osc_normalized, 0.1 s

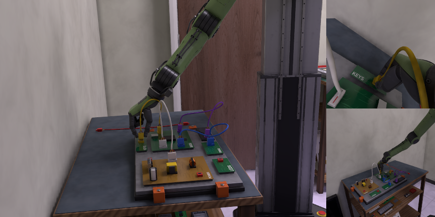R 366 -609 845, 1 0 -100, 17 -99 0, 5, tips 15 34 124, 16 62 125, 7 45 62, -10 43 56. Base. Camera 1546 -378 1271, -96 -12 -27, -11 99 -5

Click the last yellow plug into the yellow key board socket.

[0.003, 0.000, -0.002, 0.001, 0.000, -0.007, 1.00, 0.000, 0.000, 0.000, 0.000, 0.000, 0.000, 0.000, 0.000, 0.000, 0.000, 0.000, 0.000, 0.000, 0.000, 0.000]
